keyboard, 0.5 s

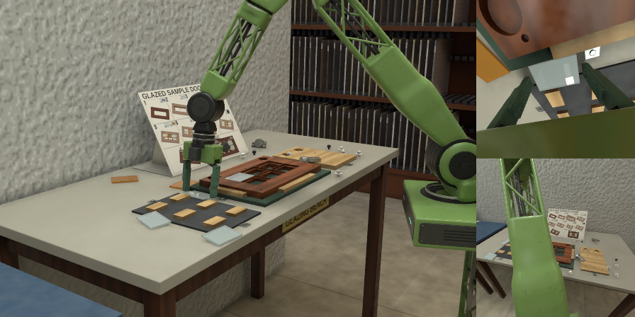R -110 490 1530, -9 99 -11, 80 0 -60, 93. Base. Camera 497, 0 25 97, 100 0 0

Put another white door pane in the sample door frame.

> f3 x17
